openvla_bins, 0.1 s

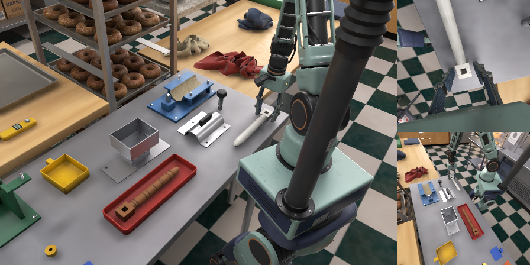R 258 -75 1311, -5 75 66, -79 -44 44, 56. Base. Camera 822, 5 -75 -66

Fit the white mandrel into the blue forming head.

128 128 128 128 128 128 44 128 128 128
